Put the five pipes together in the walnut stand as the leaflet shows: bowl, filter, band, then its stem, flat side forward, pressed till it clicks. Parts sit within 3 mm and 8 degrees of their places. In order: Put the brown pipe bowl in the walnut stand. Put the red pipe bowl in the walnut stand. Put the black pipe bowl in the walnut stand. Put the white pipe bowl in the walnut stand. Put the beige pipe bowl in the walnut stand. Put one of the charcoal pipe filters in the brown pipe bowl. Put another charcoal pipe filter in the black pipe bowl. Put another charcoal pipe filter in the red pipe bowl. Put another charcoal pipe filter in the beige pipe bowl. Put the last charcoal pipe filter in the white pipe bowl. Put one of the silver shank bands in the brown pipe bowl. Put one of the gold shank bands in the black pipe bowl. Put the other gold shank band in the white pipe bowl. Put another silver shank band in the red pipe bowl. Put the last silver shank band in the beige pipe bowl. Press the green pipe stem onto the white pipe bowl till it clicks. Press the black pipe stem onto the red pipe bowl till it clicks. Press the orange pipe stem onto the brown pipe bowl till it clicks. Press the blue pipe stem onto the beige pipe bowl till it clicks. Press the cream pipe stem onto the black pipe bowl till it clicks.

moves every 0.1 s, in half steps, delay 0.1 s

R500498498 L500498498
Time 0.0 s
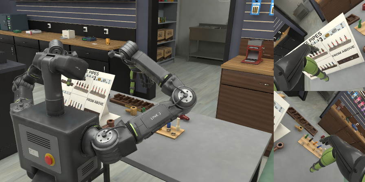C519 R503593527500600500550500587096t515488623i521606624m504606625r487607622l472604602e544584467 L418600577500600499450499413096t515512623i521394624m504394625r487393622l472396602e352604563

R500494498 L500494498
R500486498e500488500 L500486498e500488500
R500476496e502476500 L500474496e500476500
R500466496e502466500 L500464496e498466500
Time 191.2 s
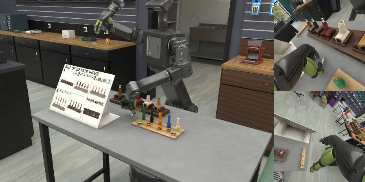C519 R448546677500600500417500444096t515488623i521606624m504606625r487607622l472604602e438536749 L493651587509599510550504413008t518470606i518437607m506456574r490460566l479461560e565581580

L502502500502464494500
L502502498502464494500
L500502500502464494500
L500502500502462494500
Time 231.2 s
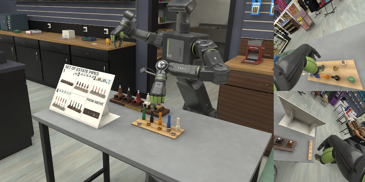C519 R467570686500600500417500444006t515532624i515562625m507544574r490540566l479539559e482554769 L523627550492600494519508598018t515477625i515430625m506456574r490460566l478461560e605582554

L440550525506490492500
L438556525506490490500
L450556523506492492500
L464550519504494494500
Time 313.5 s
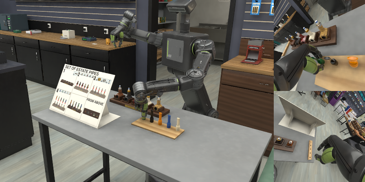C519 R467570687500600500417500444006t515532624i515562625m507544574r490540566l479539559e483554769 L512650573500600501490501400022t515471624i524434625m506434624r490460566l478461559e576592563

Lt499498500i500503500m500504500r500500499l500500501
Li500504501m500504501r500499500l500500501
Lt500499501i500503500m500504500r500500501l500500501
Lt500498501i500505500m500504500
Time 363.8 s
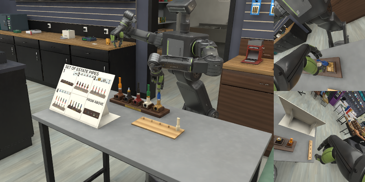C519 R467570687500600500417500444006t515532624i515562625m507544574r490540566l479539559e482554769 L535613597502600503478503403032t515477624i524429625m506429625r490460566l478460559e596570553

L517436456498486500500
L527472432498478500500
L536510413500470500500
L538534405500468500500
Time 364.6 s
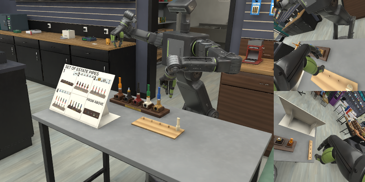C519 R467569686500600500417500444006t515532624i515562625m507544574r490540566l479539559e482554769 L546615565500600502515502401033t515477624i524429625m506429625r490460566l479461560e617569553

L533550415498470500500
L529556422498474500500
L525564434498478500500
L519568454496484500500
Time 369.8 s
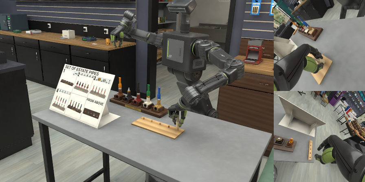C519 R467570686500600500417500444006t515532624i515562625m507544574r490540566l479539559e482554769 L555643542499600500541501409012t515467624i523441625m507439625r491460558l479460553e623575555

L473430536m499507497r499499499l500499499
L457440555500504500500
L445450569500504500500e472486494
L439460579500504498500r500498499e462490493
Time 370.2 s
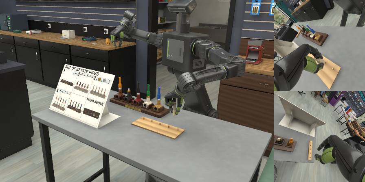C519 R467569686500600500417500444006t515532624i515562625m507544574r490540566l479539559e482554769 L549629549500600500539500408012t515467624i523441625m506439625r490459557l478458551e623572554

L439466579500504498500e454494493
L437468581500506500500e450498495
L437468581500504500500e440492495
L439468581500504498500e438494499
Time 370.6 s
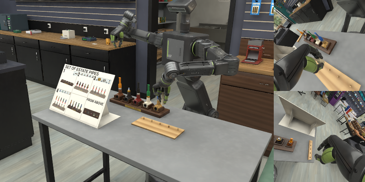C519 R467570686500600500417500444006t515532624i515562625m507544574r490540566l479539559e482554769 L535621566501600499536499407012t515467624i523441625m506439625r490457556l478458551e613571553

L441468581498504500500e436494501
L441464581500504502500
L443468581
L443460581
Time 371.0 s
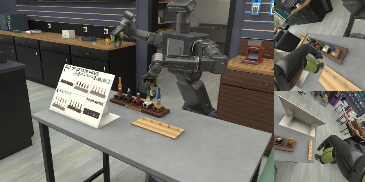C519 R467570686500600500417500444006t515532624i515562625m507544574r490540566l479539559e482554769 L520614585502600499532498405012t515467624i523441625m506439625r490457556l478458551e595568553

L445462581502502502500e430486515
L447462583e428480519
L449460583502500502500e432476523
L453460581502498504500
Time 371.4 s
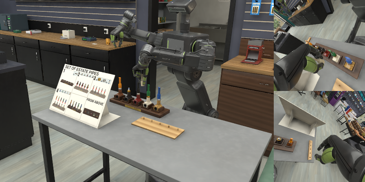C519 R467570687500600500417500444006t515532624i515562625m507544574r490540566l479539559e482554769 L508607601501600499532499405012t515467624i523441625m506439625r490457556l478458551e583565556

L455458581504498504500
L455460583506496504500t499488497i500505499
L457472583504496504500e439484535
L459500577504496506500e447492533
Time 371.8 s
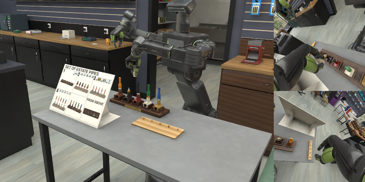C519 R466570687500600500417500444006t515532624i515562625m507544574r490540566l479539559e482554769 L497598619500600502533502406012t515467624i523441625m506439625r490457556l478458551e569561562

L467532563t500487496m500508496
L481562544504498504500t500485495i499506498m500509496
L492576522t501483494i498507497m500510495
L500580508t501482493
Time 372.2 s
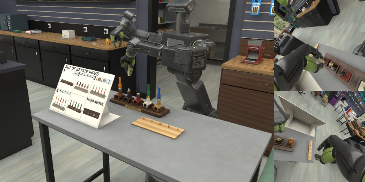C519 R466570687500600500417500444006t515532624i515562625m507544574r490540566l479539559e482554769 L489604634497600504535505407012t515467624i524441625m506439625r490457556l478458551e559563568

L502574504
L504556502t500489497i499504499m500507497e500524502
L504534500t500489497
L504514498
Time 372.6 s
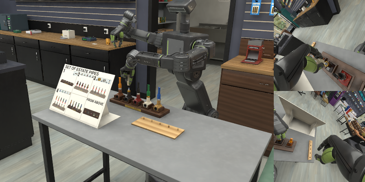C519 R466570687500600500417500444006t515532624i515562625m507544574r490540566l479539559e482554769 L488620635497600505535505407011t515466624i523441625m506439625r490457556l478458551e559572569

hold
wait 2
L502498500
hold
hold
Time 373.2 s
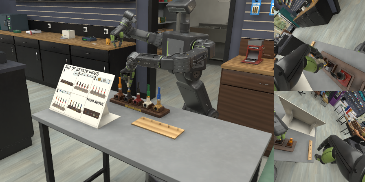C519 R466570687500600500417500444006t515532624i515562625m507544574r490540566l479539559e482554769 L488622635496600504535505407012t515467624i523441625m506439625r490457556l478458551e559572569

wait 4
L504498498
hold
L504498498
hold
hold
L504500500496500498500
L502502502494500498500
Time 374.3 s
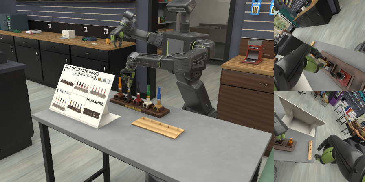C519 R466570687500600500417500444006t515532624i515562625m507544574r490540566l479539559e482554769 L489622635497600504535505407012t515467624i523441625m506439625r490457556l478458551e559572569

L502504502
L502506500
L504508498
L504510498
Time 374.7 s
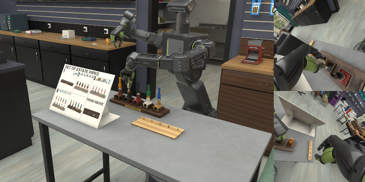C519 R466570687500600500417500444006t515532624i515562625m507544574r490540566l479539559e482554769 L488624635498600502535502407012t515467624i523441625m506439625r490457556l478458551e558572570

L504514500
L502514500
L502508500
L502504500
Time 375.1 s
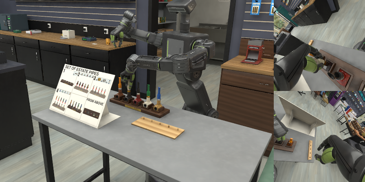C519 R466570687500600500417500444006t515532624i515562625m507544574r490540566l479539559e482554769 L489627635498600502535503407012t515467624i523441625m506439625r490457556l478458551e558574570

L504504500
L504504498
L504506498t501487496m499509496
L504508498t502485495i499506498
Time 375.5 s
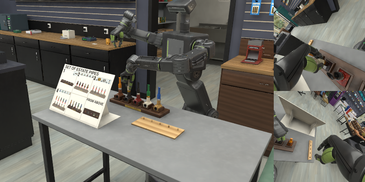C519 R467570687500600500417500444006t515532624i515562625m507544574r490540566l479539559e482554769 L489628635497600502535503407012t515467624i523441625m506439625r490457556l478458551e558575570

Lt502483494m499510496
Lt502482494i499507498m500510496
L502500498
L504494498
L504490500
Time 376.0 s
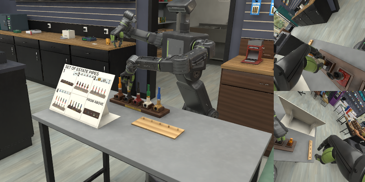C519 R466570687500600500417500444006t515532624i515562625m507544574r490540566l479539559e482554769 L489628635497600502535503407011t515466624i524441625m506439624r490457556l478458551e558575570

L502488500t501485495i499505498m499509496
Lt501489496i499504498m499508496
hold
Li499504499m500507497
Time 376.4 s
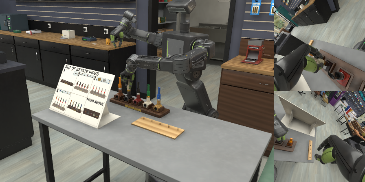C519 R466570687500600500417500444006t515532624i515562625m507544574r490540566l479539559e482554769 L488627635497600502535503407011t515467624i524441625m505439624r490457556l478458551e558574570

Lt500488496
hold
hold
L504504498
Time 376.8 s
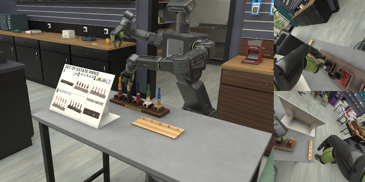C519 R466570687500600500417500444006t515532624i515562625m507544574r490540566l479539559e482554769 L488627635497600502535503407012t515467624i524441625m506439624r490457556l478458551e558574570

L504510498t500491497i500503499m500505498
Lt500497499i500501499m500502499
Lt500501500i500499500m500499500
L504500500t500503500i500496500m500497500
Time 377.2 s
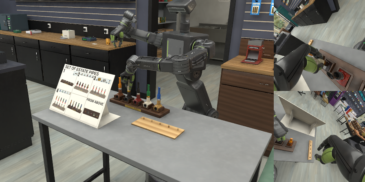C519 R466570687500600500417500444006t515532624i515562625m507544574r490540566l479539559e482554769 L489628635497600502535503407013t515468624i524441625m506438624r490457556l478458551e558575570

Lt500504500i500495500m500495500
Li500496500
Li500495500m500498500r500501502l500501501
Lt500502501m500499501r500503503l500500503
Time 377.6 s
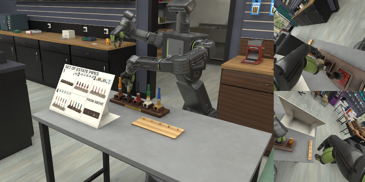C519 R466570687500600500417500444006t515532624i515562625m507544574r490540566l479539559e482554769 L489628635498600502535502407021t515472624i524436625m506434624r490457556l478458551e558575570

L502492500t500505501i500494501m500496501r500501505l500501503
L502468500r500501503l501502506
L502440500r500500502e494464500
L502422498r500500502l500500503
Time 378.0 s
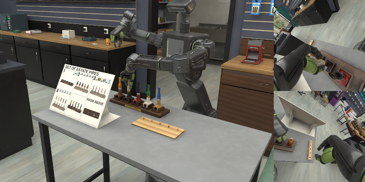C519 R466570687500600500417500444006t515532624i515562625m507544574r490540566l479539559e482554769 L488622635497600502535503407031t515476625i524430626m506430625r490459561l479461557e558571570

L504414500r500500502l500500502
L504416500r500500502
L502424500r500500502
L502442500r500500502l501500501
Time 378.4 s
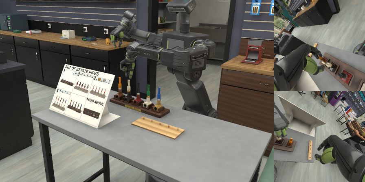C519 R466570687500600500417500444006t515532624i515562625m507544574r490540566l479539559e482554769 L489606635497600502535503407031t515477625i524430626m506430625r490459563l478461559e558565569

L504464500r500500502e494476506
L504482498r500500502
hold
Lr500501501
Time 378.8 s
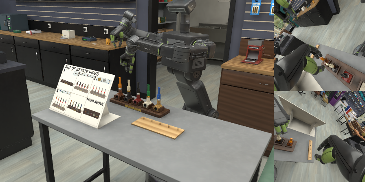C519 R466570687500600500417500444006t515532624i515562625m507544574r490540566l479539559e482554769 L489599635497600502535503406031t515477625i524430626m506430625r490459565l479461560e558560570

L502498500
hold
hold
hold
hold
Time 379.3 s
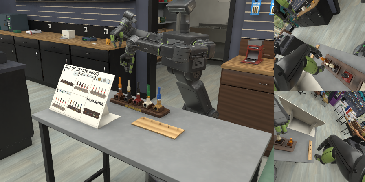C519 R466570687500600500417500444006t515532624i515562625m507544574r490540566l479539559e482554769 L488599635497600502535503407031t515477625i524430626m506430625r490460566l479461560e558560570

hold
hold
hold
hold
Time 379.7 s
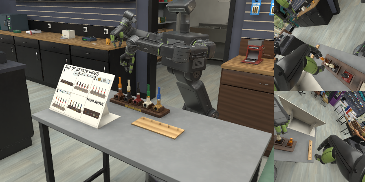C519 R466570687500600500417500444006t515532624i515562625m507544574r490540566l479539559e482554769 L489599635497600502535503407031t515477625i524430626m506430625r490460566l479461560e558560570

hold
hold
hold
hold
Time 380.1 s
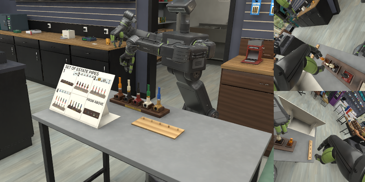C519 R466570687500600500417500444006t515532624i515562625m507544574r490540566l479539559e482554769 L489599635497600502535503407031t515477625i524430626m506430625r490460566l479461560e558560570

done
